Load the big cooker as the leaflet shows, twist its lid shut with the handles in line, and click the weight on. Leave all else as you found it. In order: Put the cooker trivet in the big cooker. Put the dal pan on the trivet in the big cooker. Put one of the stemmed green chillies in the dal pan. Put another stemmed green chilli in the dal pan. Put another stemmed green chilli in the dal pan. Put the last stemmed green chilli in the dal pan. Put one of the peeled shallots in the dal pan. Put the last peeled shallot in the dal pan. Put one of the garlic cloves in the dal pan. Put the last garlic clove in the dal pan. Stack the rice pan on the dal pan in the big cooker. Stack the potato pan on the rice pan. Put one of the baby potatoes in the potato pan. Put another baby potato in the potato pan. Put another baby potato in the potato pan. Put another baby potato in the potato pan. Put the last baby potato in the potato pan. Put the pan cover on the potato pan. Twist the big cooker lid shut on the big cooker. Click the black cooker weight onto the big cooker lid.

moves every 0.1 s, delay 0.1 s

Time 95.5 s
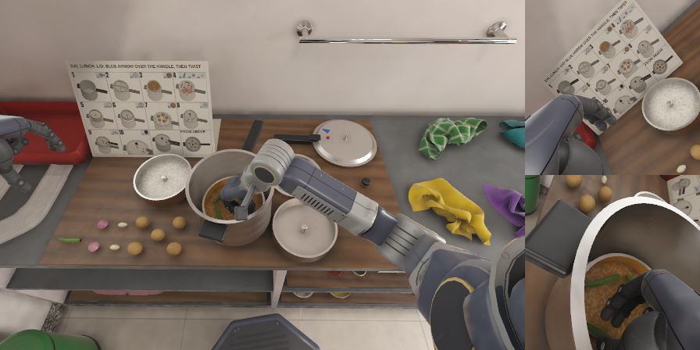C555 R488647328519598492411521540016t515531625i524562625m506562626r490541566l479539560e570616294 L396596324500600500488500401077t515499624i523408625m506407625r490459566l478461560e386600245 E491554

R513451502500504501500e505483519 L477548493t500486500i500512500m500512500
R524455506501507502500e511487511 L477548492t500488500i500512500m500512500
R534461509501510502500e516491503 L478547492501499500500t500490500i500512500m500512500
R541468510501513503500e520495495 L478547493t500491500i500510500m500512500
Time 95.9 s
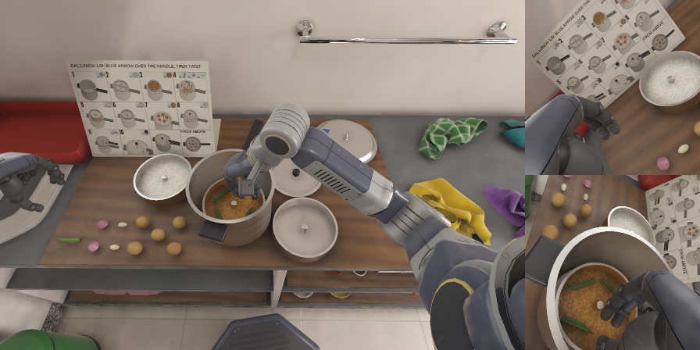C555 R494627330517598492413519545016t515531625i524562625m506562626r490541566l479539560e572609301 L386617321500600501489501401046t515484624i523423625m506422625r490459566l478461560e396612235 E491554

R545473511502514503500e522498490 L478547493t500491500i500505500m500505500
R548479513502515503500e523501485 L478546493501500501500t500497500i500503500m500504500
R549484514502515503500e522503481 L479544493t500496500
R550489513503516503500e520505478 L482537494t500495499i500505499m500504499l501500499
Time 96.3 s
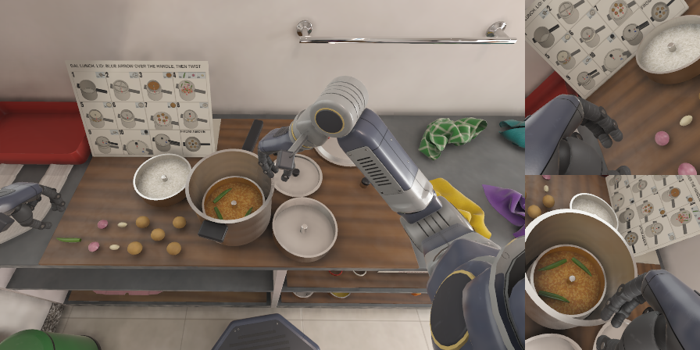C555 R512615335510599492423513563016t515531625i524562625m506562626r490541566l479539560e582609297 L375638318501600502490502401028t515475625i523432625m506432625r490459566l478461560e404618231 E491554

R551491513503516503500e518506477 L486528495501499500500t500498500i500501500m500501500l501500500
R552493514503516503500e516505477 L493515497
R551494513504516502500
R548496512504515501500
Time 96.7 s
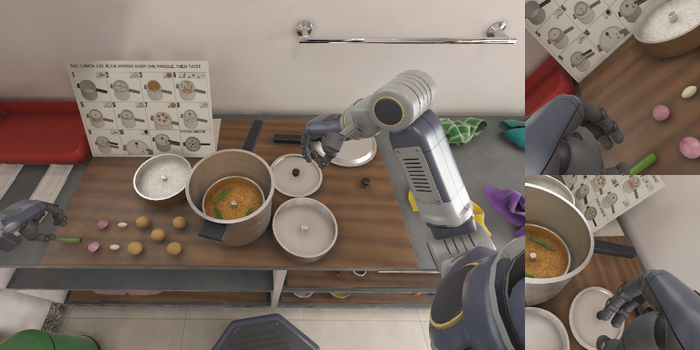C555 R534611342503600495440506580016t515531625i524562625m506562626r490541566l479539560e590611286 L369651317501600503490503400023t515472624i523435625m506434625r490459566l479461559e407620230 E492554

R542497511503513501500
R533497509503511501500
R524497506502508501500
R513499503501504500500
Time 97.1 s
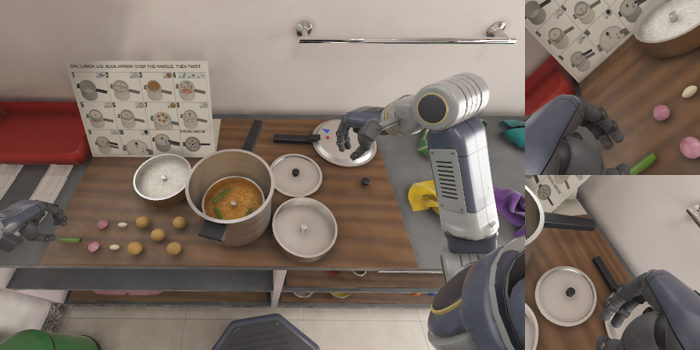C555 R552609347500600499457501590016t515531625i524562625m506562626r490541566l479539560e592613279 L369651317501600503491503400024t515473624i523434625m506434625r490459566l479461560e407620230 E491554

hold
hold
R500499499
hold
hold
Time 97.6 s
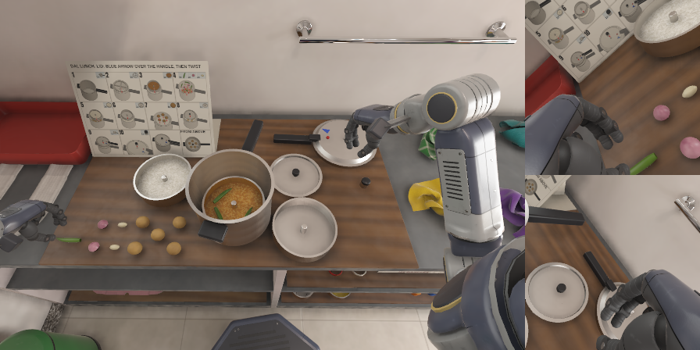C555 R555609348500600500461500592016t515531625i524562625m506562626r490541566l479539560e593613278 L369651317501600503491503400024t515473624i523434625m506434625r490459566l479461560e407620230 E492554

L499507498500499500500
L498515498500498500500
L499521498500497500500
L499524498500497501500
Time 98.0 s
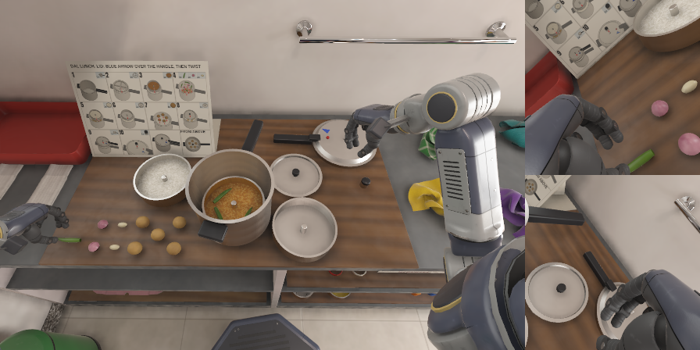C555 R555609348500600500461500592016t515531625i524562625m506562626r490541566l479539560e593613278 L368655316501600503493503400024t515473624i523434625m506434625r490459566l479461560e408621230 E491554

L499521499e505503499
L500516499
L500512499
L501509499
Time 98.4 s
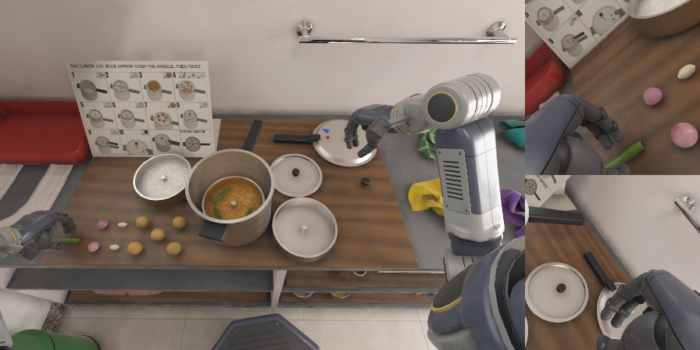C555 R555609348500600500461500592016t515531625i524562625m506562626r490541566l479539560e593613278 L368664316500600503495503400024t515473624i523434625m506434625r490459566l479461560e411623229 E491554

L501504499
hold
hold
Lt500495500i500505500m500505500
hold
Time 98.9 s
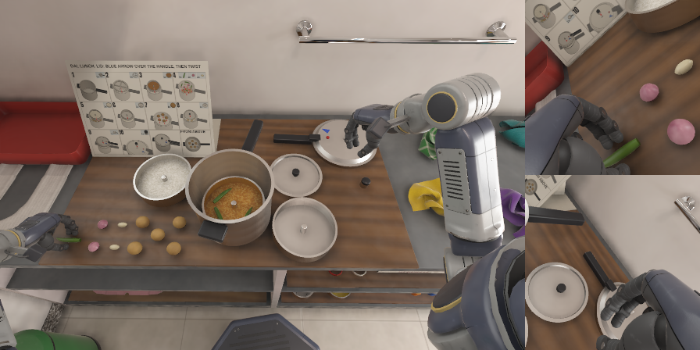C555 R555609348500600500461500592016t515531625i524562625m506562626r490541566l479539560e593613278 L368666316500600503495503400024t515473624i523434625m506434625r490459566l479461560e412623230 E491554

Lt500495500i500505500m500505500
Lt500495500i500506500m500505500
Lt500495500i500505500m500505500
Lt500495500i500506500m500505500
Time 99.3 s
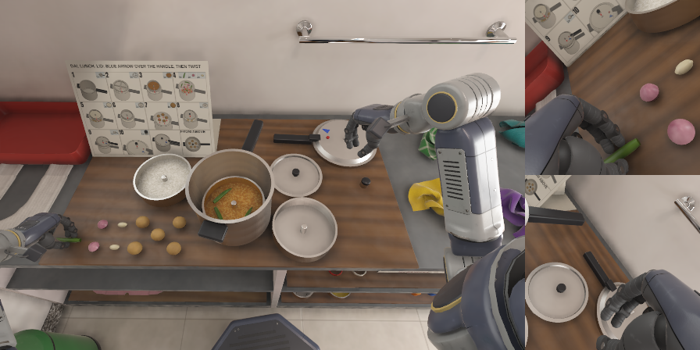C555 R555609348500600500461500592016t515531625i524562625m506562626r490541566l479539560e593613278 L368666316500600503495503400011t515466625i524441626m506440625r490459566l479461560e412623230 E491554

Lt500497500i500506500m500505500
Lt500497499i500502499m500501499
Lt501492497i499503498m500502498r500500499l500500499
Lt501491497m500502498r500500497l500500497
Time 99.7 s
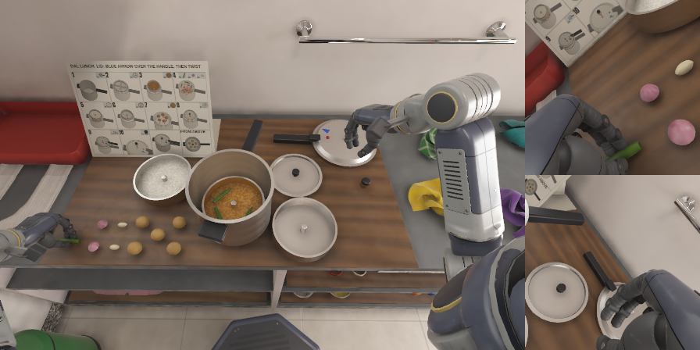C555 R555609348500600500461500592016t515531625i524562625m506562626r490541566l479539560e593613278 L368666316500600503495503400007t515465625i524444626m506443626r490459566l479461560e412623230 E491554

Lt501491498i499504499m500504499
Li499505499r500500497
Lr500500497l501500498
Lm500504498l501499498
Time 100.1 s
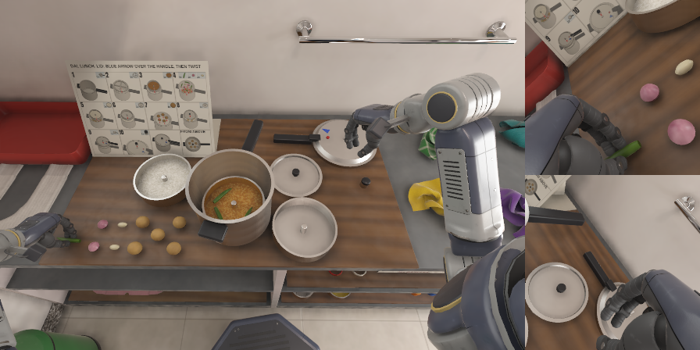C555 R555609348500600500461500592016t515531625i524562625m506562626r490541566l479539560e593613278 L368666316500600503495503400005t515464625i524444626m506443626r490460562l479460557e412623230 E492554

L500498500
L500495499t501492497r500499497l500500498
L500490499
L500485499l500500498
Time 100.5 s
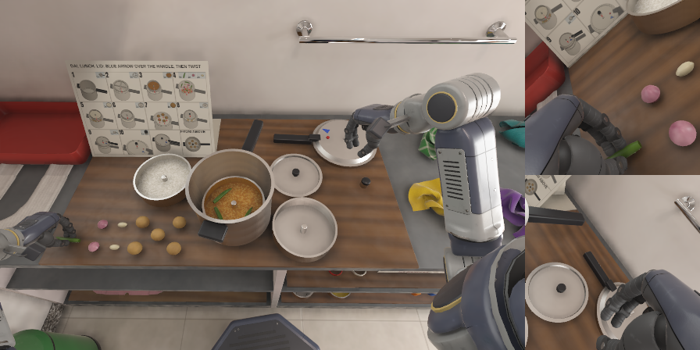C555 R555609348500600500461500592016t515531625i524562625m506562626r490541566l479539560e593613278 L368664316500600503495503400005t515464625i524444626m506444625r490459559l479460554e412623230 E492554

L501479499
L501472499r500499499l500499499
L500470499
L501473500
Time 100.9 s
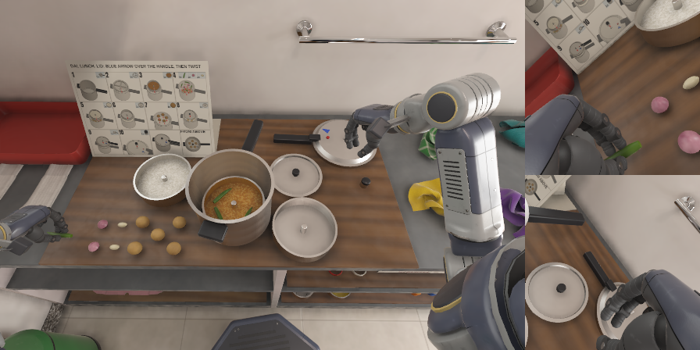C555 R555609348500600500461500592016t515531625i524562625m506562626r490541566l479539560e593613278 L368654316499600503495503400005t515464624i524444626m506444625r490458558l479459553e410622229 E491554

L501482500
L500492499
hold
hold
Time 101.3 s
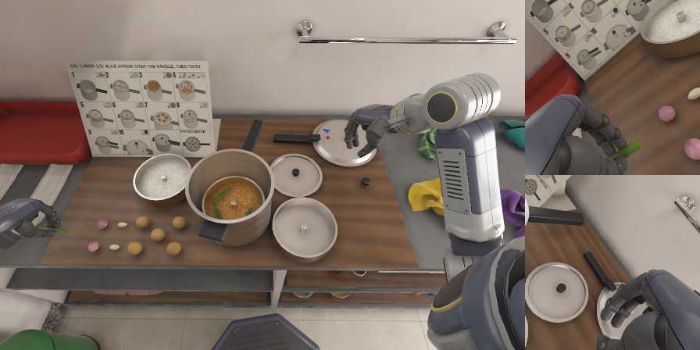C555 R555609348500600500461500592016t515531625i524562625m506562626r490541566l479539560e593613278 L368648316500600503495503400005t515464624i524444626m506444625r490458558l478459552e407620230 E491554

L512494502501502500500e500500498
L526489505501504500500
L537484507502505499500
L544482509502506499500
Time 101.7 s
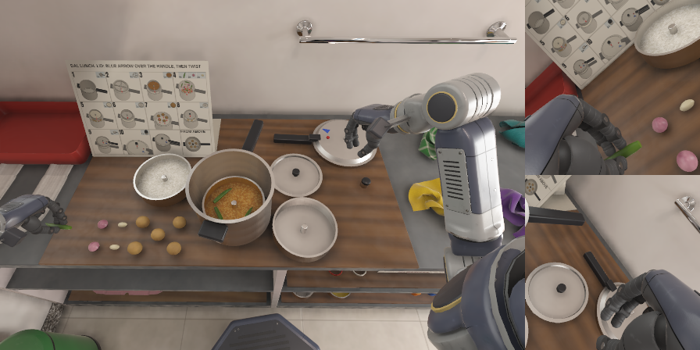C555 R555609348500600500461500592016t515531625i524562625m506562626r490541566l479539560e593613278 L375645318500600504491504400005t515464624i524444626m506444625r490458558l478459552e408621229 E492554

L547480511502507500500
L549480511502507499500e505503504
L549479510503507499500e503502505
L548479510503507499500e502502507
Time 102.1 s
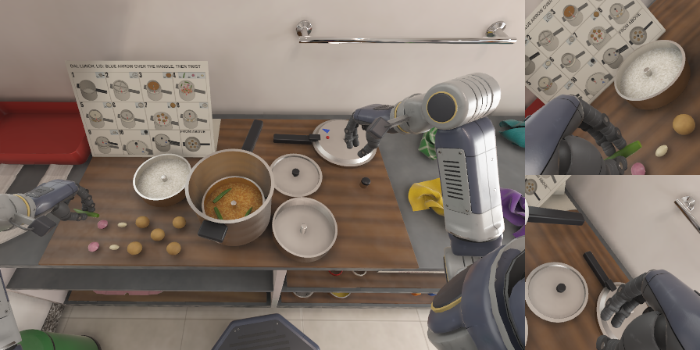C555 R555609348500600500461500592016t515531625i524562625m506562626r490541566l479539560e593613278 L396637323501600507481507402005t515464624i524444626m506444625r490458558l478459552e411623231 E491554

L548479511503507499500e499500510
L549480511502507499500
L548480510502507499500
L548480510503507499500
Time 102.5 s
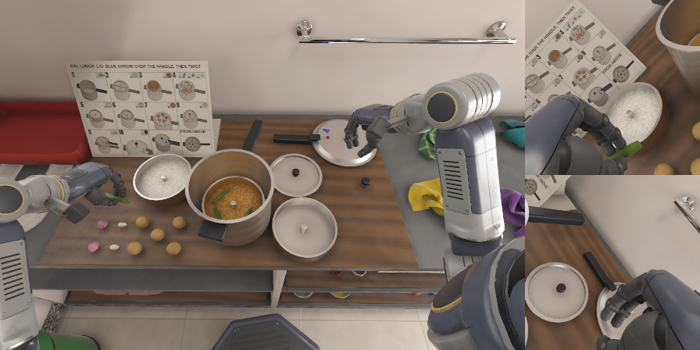C555 R555609348500600500461500592016t515531625i524562625m506562626r490541566l479539560e593613278 L417628328503599510471511405005t515464624i524444626m506444625r490458558l478459552e411623235 E491554

L548480511503507499500
L549482511503507499500e490492523
L550486511503507498500
L551490511502508498500
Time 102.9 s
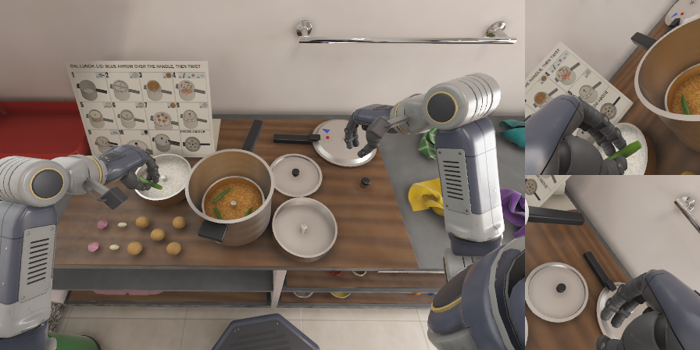C555 R555609348500600500461500592016t515531625i524562625m506562626r490541566l479539560e593613278 L438620333505599514461515409005t515464624i524444626m506444625r490458558l478459552e408621244 E491554

L551495511502508498500
L551500511503507498500
L550507511503507499500e508500520
L549514510503507499500e510501516
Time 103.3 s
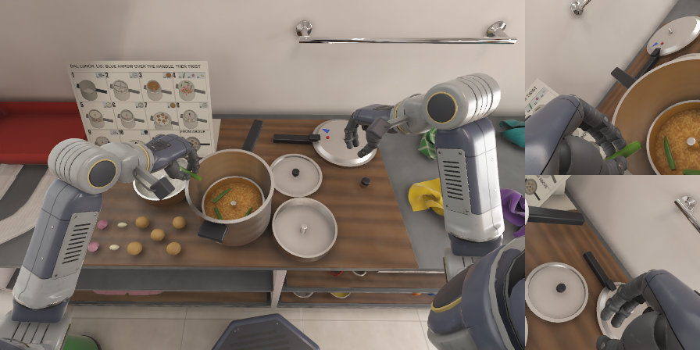C555 R555609348500600500461500592016t515531625i524562625m506562626r490541566l479539560e593613278 L461619338509598516451519415005t515464624i524444626m506444625r490458558l478459552e409619255 E492554

L546521510503507498500e514504511
L543528509502506498500e516506506
L537536508502505499500e516508500
L530541506502505499500
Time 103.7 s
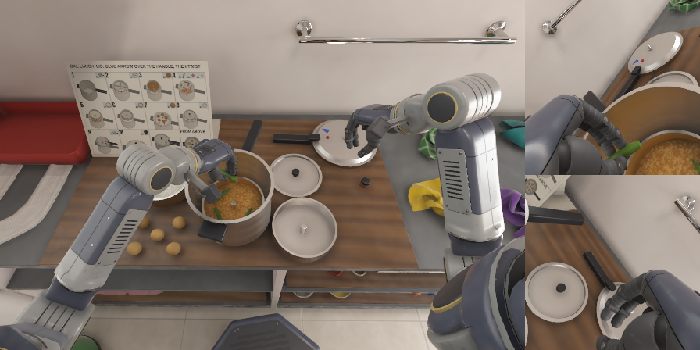C555 R555609348500600500461500592016t515531625i524562625m506562626r490541566l479539560e593613278 L481629343513598518444522420005t515464624i524444626m506444625r490458558l478459552e414620261 E492554

L520545504502503499500
L512545502502502499500
L505538500501501499500
L501529499
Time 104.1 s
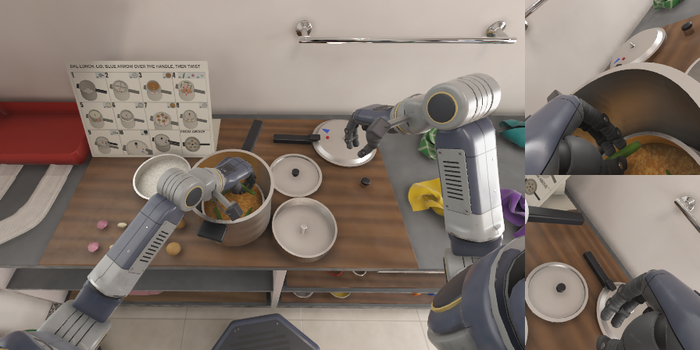C555 R555609348500600500461500592016t515531625i524562625m506562626r490541566l479539560e593613278 L489648345515597519440524424005t515464624i524444626m506444625r490458558l478459552e421625256 E491554

L499520499
L499513499t501494499i500504499m500502499
L499506499t500498500i500501500m500501500
Lt500501500i500499500m500499500
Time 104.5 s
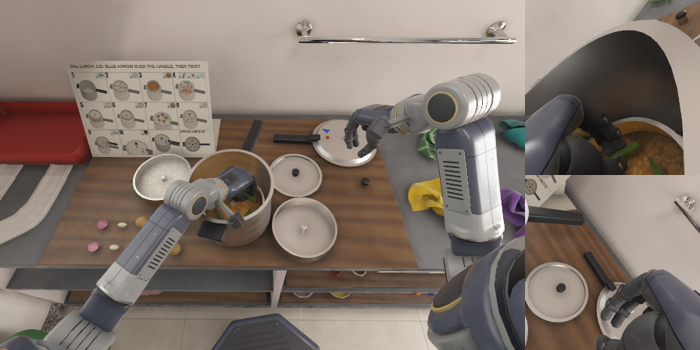C555 R555609348500600500461500592016t515531625i524562625m506562626r490541566l479539560e593613278 L490656345515597519440524424006t515464625i524444626m507443625r490458558l478459552e423627252 E491554

L499500499t500502500i499497500m500498500
Lt500504500i499496500m500497500
Lt500505500i500496500m500496500
Lt500505500
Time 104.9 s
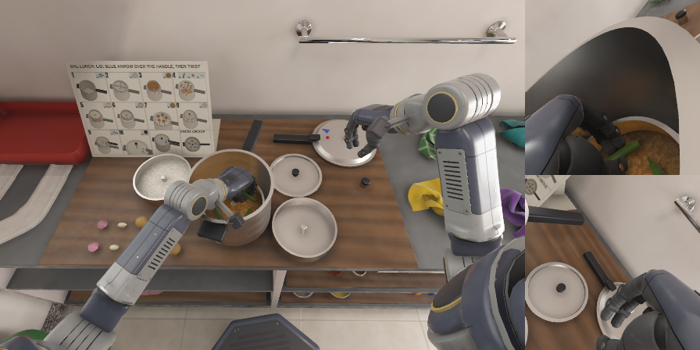C555 R555609348500600500461500592016t515531625i524562625m506562626r490541566l479539560e593613278 L490656345515597519440524423010t515465624i523441626m507441626r490458558l478459552e423627252 E491554

Lt500505500
Lt500505500
hold
hold
Lt500504501
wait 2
L500489499
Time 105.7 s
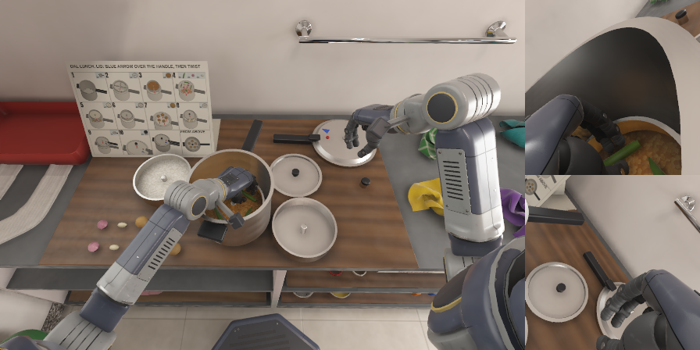C555 R555609348500600500461500592016t515531625i524562625m506562626r490541566l479539560e593613278 L489656345515597519440524423016t515469624i524439626m507438626r490458558l478459552e423627252 E491554

L500477499t499503501e492495511
L499466499t500498500i500499499r500500502l500500502
L499459499t500497500r500500504l500500503
L500454499t500496500r500501503l500501503
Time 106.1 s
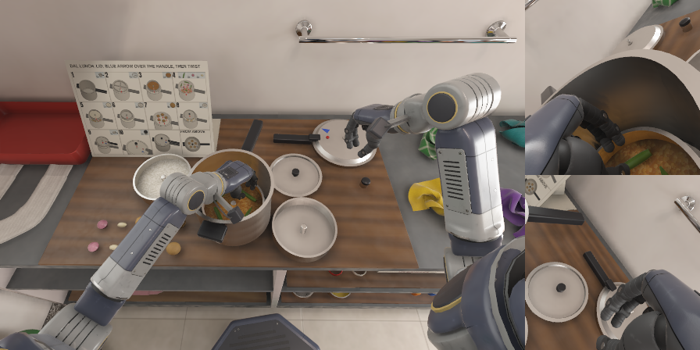C555 R555609348500600500461500592016t515531625i524562625m506562626r490541566l479539560e593613278 L489648345515597519440524423019t515472625i524439626m507438626r490458558l478459553e421625256 E491554

L500452499
L500453499r500500502l500500502
L500458499i500501500r500500502l500500502e490481527
L500466499
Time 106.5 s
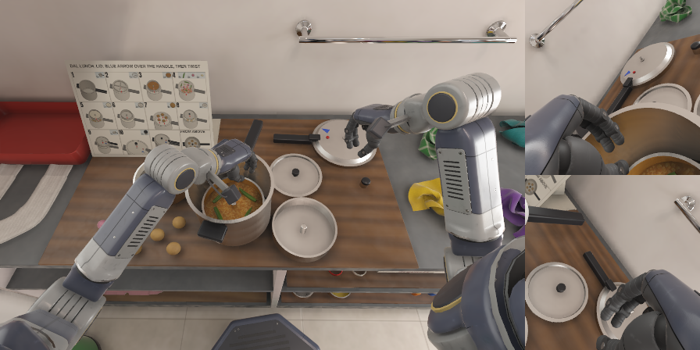C555 R555609348500600500461500592016t515531625i524562625m506562626r490541566l479539560e593613278 L489627345515597519440524423015t515468625i524438625m507438626r490459561l478460556e417619266 E491554

L500474498r500500502l500500502
L499486498
L499495499r500500502
Ll501501501
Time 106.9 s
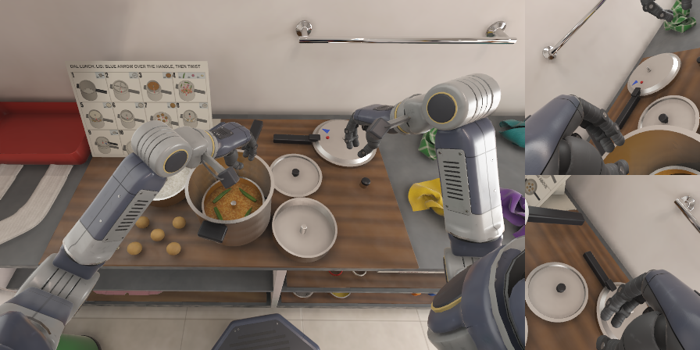C555 R555609348500600500461500592016t515531625i524562625m506562626r490541566l479539560e593613278 L490616345515597519440524423015t515468625i524439625m507438626r490459564l478460558e415614274 E491554

Lr500501502
hold
hold
L499500499
hold
L499500499
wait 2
Lt500501500i500497501m500501499
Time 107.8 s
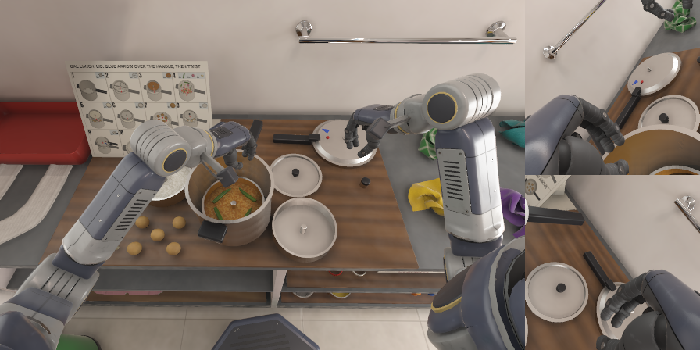C555 R555609348500600500461500592016t515531625i524562625m506562626r490541566l479539560e593613278 L489617345515597519440524423015t515468625i524439625m507438626r490460566l479461559e415614273 E491554

Lt499510502i499487503m499507494
Lt500526502i497471503m498518476
Lt500537499i494463498m499518461
Lt501535496i494469495m500510462
Li495483495m501501477
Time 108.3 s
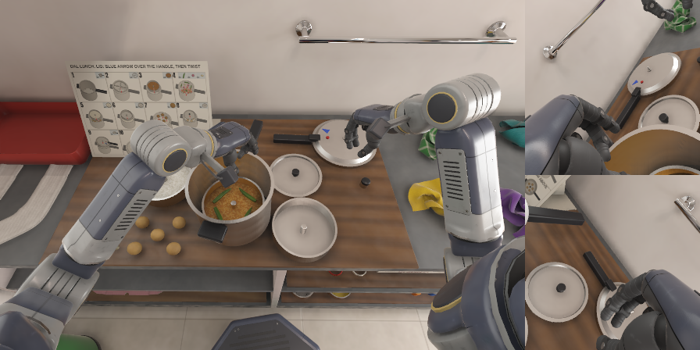C555 R555609348500600500461500592016t515531625i524562625m506562626r490541566l479539560e593613278 L489617345515597519440524423042t515490627i521412628m505455602r490460566l479461559e415614273 E491554

Li496493498m501499487
hold
hold
Lm500500498
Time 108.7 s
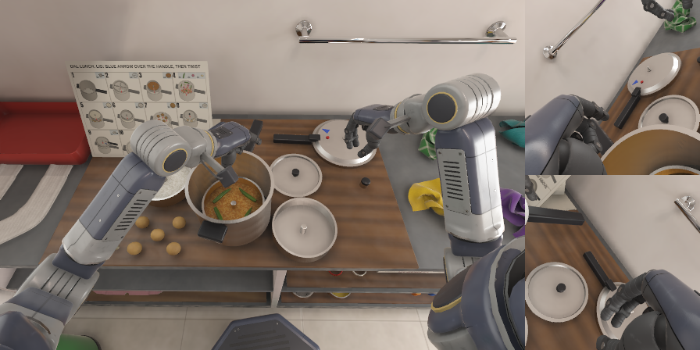C555 R555609348500600500461500592016t515531625i524562625m506562626r490541566l479539560e593613278 L489617345515597519440524423072t515512623i515394624m506457576r490460566l479461559e415614273 E491554

hold
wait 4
L489498497500497500500t499487502i500506502
L476497494499494501500t499482502i500511502
L465497492498490501500i500511501
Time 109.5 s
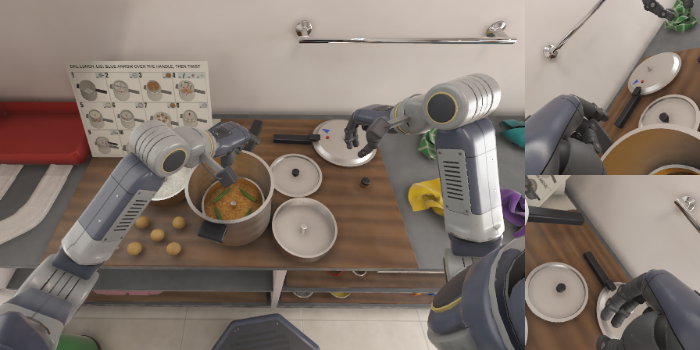C555 R555609348500600500461500592016t515531625i524562625m506562626r490541566l479539560e592613278 L488616345514597519442524422070t515511623i515395624m506457574r490460566l479461559e414614272 E492554

L457499491497488501500t500488500i500511500
L452501491497487502500t500489500i500510500e490506477
L449503491497486502500t500487500i500512500e491506476
L449507491497486502500t500489500i500511500e496508474
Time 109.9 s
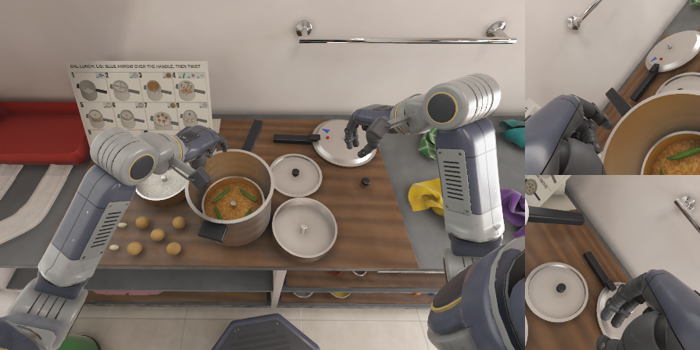C555 R555609348500600500461500592016t515531625i524562625m506562626r490541566l479539560e593613278 L470616342510598518455520413043t515492625i515410625m506457574r490460566l479461559e411617264 E491554

L450510490497486502500t500497500i500510500e500509473
L451513490497486501500t500499500i500505500e503509473
L452516491497486501500t500499500i500505500
L453519491497487501500t500497500
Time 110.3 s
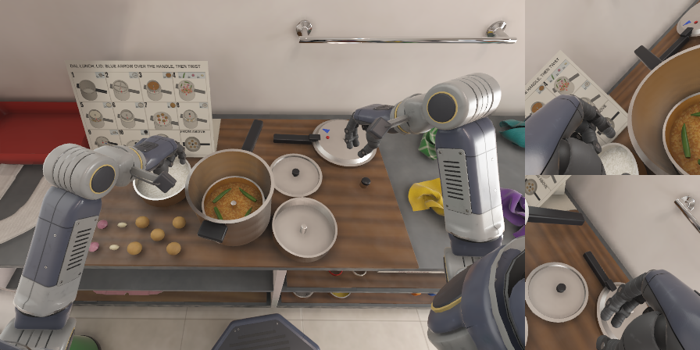C555 R555609348500600500461500592016t515531625i524562625m506562626r490541566l479539560e593613278 L448620338504599515475516405028t515483625i515423626m506457574r490460566l479461559e411622251 E491554

L453521491497487501500t501498499i501505499
L454522492497487501500t501494499i501509499m500500497r500500497l500500498
L455523492497487501500t500499500i500501500m500500501r499500500l500500501
L454524492496487500500m500500501l500500501e509504486
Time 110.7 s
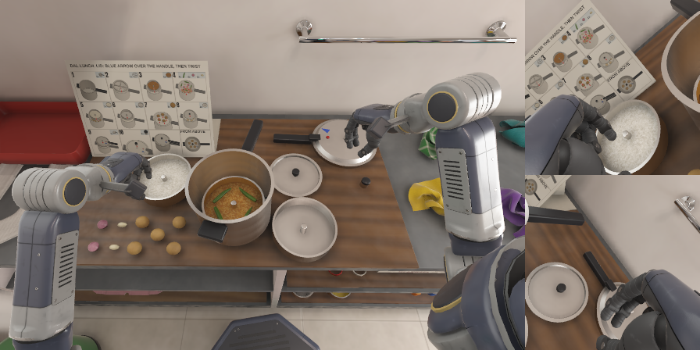C555 R555609348500600500461500592016t515531625i524562625m506562626r490541566l479539560e593613278 L427629335501599511494511401022t515480624i516428625m506457573r490460566l479461559e417626241 E491554

L454524492497487500500r500500502e506502489
L454523491497487501500t500501500e505502491
L455523491497487500500e503501494
L457522492497488500500e500500496
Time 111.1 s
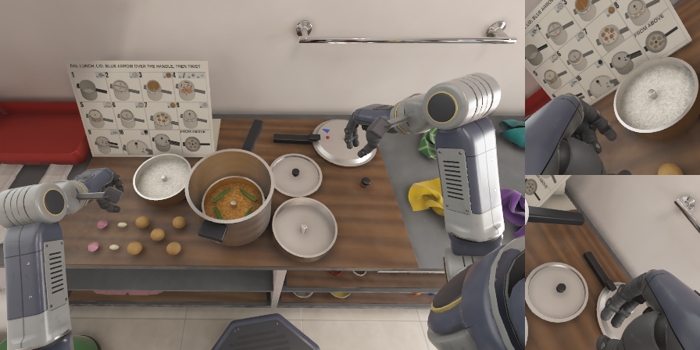C555 R555609348500600500461500592016t515531625i524562625m506562626r490541566l479539560e593613278 L407640331499600506514506401023t515480624i515427625m506457574r490460566l479461560e421628235 E491554

L460521493498489500500e498499498
L466517494498491500500
L475513495499493500500
L486506496500496500500
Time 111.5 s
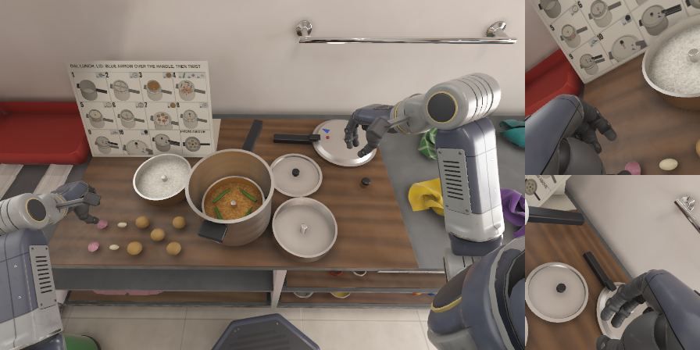C555 R555609348500600500461500592016t515531625i524562625m506562626r490541566l479539560e593613278 L390649328500600502529502404023t515480624i515427625m506457574r490460566l479461560e420627234 E491554

L496501498
hold
hold
hold
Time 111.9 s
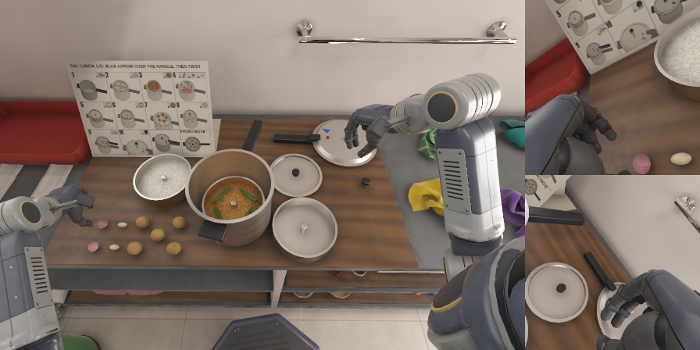C555 R555609348500600500461500592016t515531625i524562625m506562626r490541566l479539560e593613278 L386651328500600502533502406023t515480624i515427625m506457574r490460566l479461560e420627234 E491554

hold
L501499499
L502499499
hold
hold
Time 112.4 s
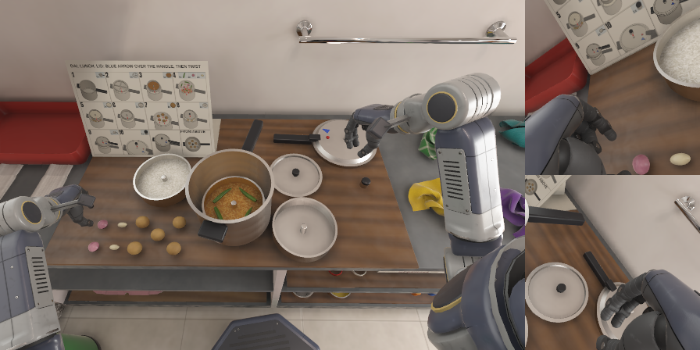C555 R555609348500600500461500592016t515531625i524562625m506562626r490541566l479539560e593613278 L387651328500600502533502406023t515480624i515427625m506457574r490460566l479461560e420627234 E492554

hold
L500507500
L500516499
L501522499
L500524499
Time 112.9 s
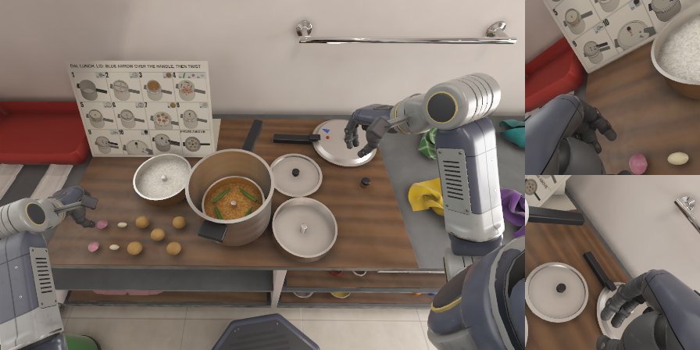C555 R555609348500600500461500592016t515531625i524562625m506562626r490541566l479539560e593613278 L387654328500600502533502406023t515480624i515427625m506457574r490460566l479461560e422628234 E491554

L500521499
L500516499
L500512499
L500509499
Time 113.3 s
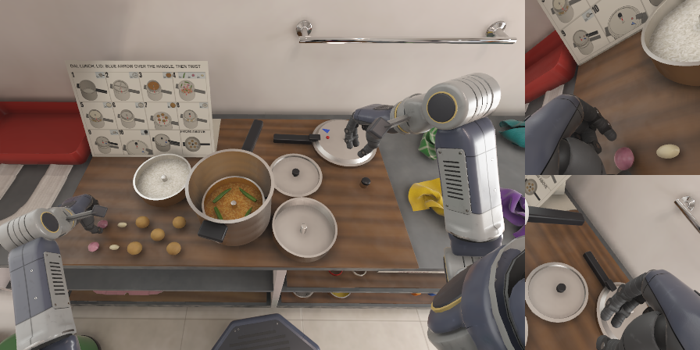C555 R555609348500600500461500592016t515531625i524562625m506562626r490541566l479539560e593613278 L387663328500600502533502406023t515480624i515427625m506457574r490460566l479461560e426629233 E491554

L500504499
L500501499
hold
Lt500495500i500505500
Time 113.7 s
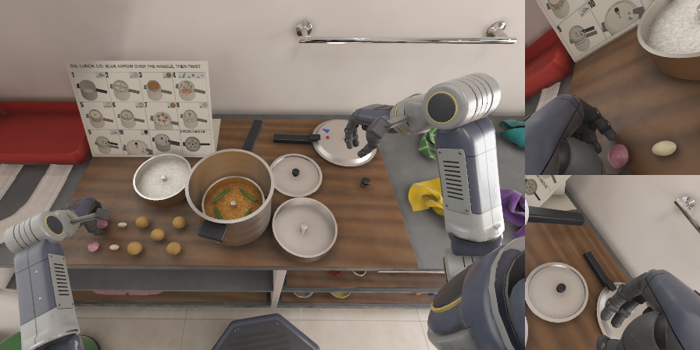C555 R555609348500600500461500592016t515531625i524562625m506562626r490541566l479539560e593613278 L387666328500600502533502406023t515480624i515427625m506457574r490460566l479461560e427630233 E491554

hold
Lt500495500i500505500
Lt500496500i500505500
Lt500496500i500505500
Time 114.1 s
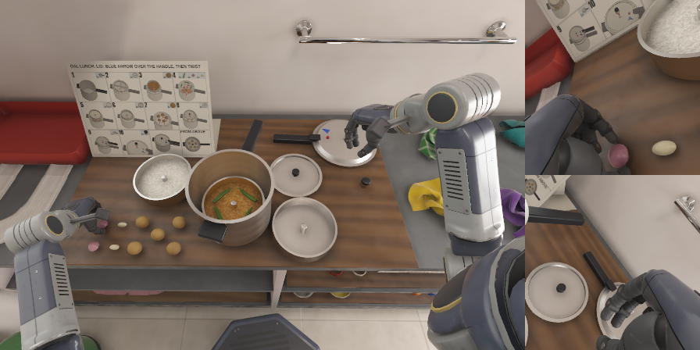C555 R555609348500600500461500592016t515531625i524562625m506562626r490541566l479539560e593613278 L387666328500600502533502406017t515476624i516431626m506457574r490460566l479461560e427630233 E491554

Lt500496500i500505500
Lt500495500
Lt500497499i500504499m500500499r500500499l500500499
Lt501493498i501508498m500500497r500500497l500500497
Ll501500497
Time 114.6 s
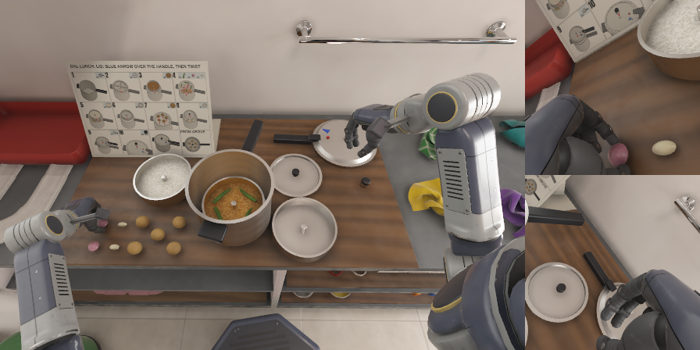C555 R555609348500600500461500592016t515531625i524562625m506562626r490541566l479539560e593613278 L387666328500600502533502406012t515473625i515434626m506457574r490460566l479461560e427630233 E491554

L500495499t501491498i501509498m500500497r500500497
L500488499m500500497r500500497l501499498
L500478499m500500497l500500498e488496500
L500469499m500500497r500500497l500500498
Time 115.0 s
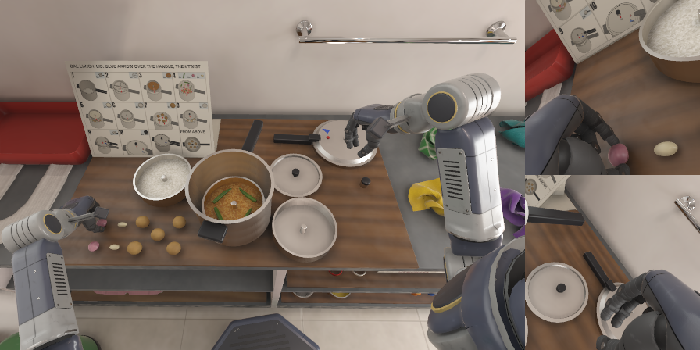C555 R555609348500600500461500592016t515531625i524562625m506562626r490541566l479539560e593613278 L387664328500600502533502406011t515473624i516436626m506457570r490460563l479461557e427629233 E492554

L500467499m500500497r500500497l500500498
L501470499
L500479499m500500497r500499498l500499498
hold
